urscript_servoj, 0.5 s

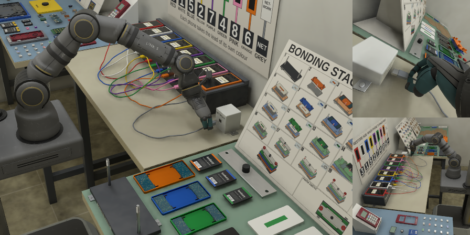R joints 13 36 -15 84 -28 45 99, 529 -281 27, 26 5 -97, -18 -98 -10, 0, tips 13 33 90, 16 44 92, 5 38 53. Torso joints 473. Base. Camera -120 -1254 802, 41 74 -54, 88 -47 2
servoj([0.2182, 0.6306, -0.2616, 1.4648, -0.4824, 0.7798, 1.7354])
rq_move(255)
set_thumb([0.013, 0.033, 0.090])
set_index([0.016, 0.044, 0.092])
set_middle([0.005, 0.038, 0.053])
set_torso([0.473])
set_base([0.000, 0.000, 0.0000])

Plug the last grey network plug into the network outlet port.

servoj([0.2279, 0.6513, -0.2542, 1.4269, -0.4630, 0.8041, 1.7314])
set_thumb([0.016, 0.042, 0.085])
set_index([0.017, 0.036, 0.086])
